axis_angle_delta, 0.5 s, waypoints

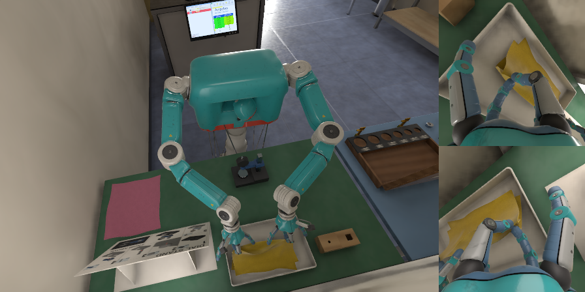R 665 -105 75, 49 4 -87, -83 -29 -48, 0, tips 0 -5 120, 76 0 122, 0 7 118, -76 0 121. L 647 103 76, 48 4 -88, 87 8 48, 0, tips 0 8 121, 76 0 121, 0 -3 116, -75 0 122. Base. Camera 804 -123 980, -58 1 -81, 11 99 -7

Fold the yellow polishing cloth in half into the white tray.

right position: -3.7 -0.3 -2.2; rotation: -0.04 1.00 -0.06 9.0; thumb: 0.0 2.6 -2.3; index: 0.0 0.0 0.0; middle: 0.0 -3.1 -3.0; ring: 0.0 0.0 0.0
left position: -3.6 -0.4 -2.1; rotation: -0.10 0.99 -0.06 8.7; thumb: 0.0 -2.7 -2.3; index: 0.1 0.0 0.0; middle: 0.0 2.8 -2.9; ring: 0.0 0.0 0.0
base: 0.0 0.0 0.0
